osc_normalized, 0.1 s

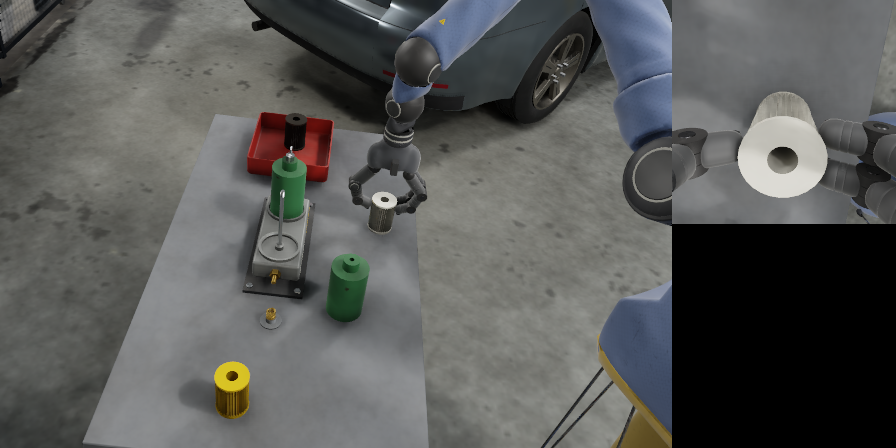R 317 -677 61, 0 -1 -100, -90 43 0, 49, tips 0 -39 163, 15 32 160, -15 34 160. Base. Camera 926 240 928, -36 -67 -65, -91 39 10

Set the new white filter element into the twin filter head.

[0.003, 0.000, 0.021, 0.000, 0.000, 0.000, 0.58, 0.000, 0.008, -0.002, 0.000, -0.006, -0.003, 0.000, -0.006, -0.003, 0.000, 0.000, 0.000]
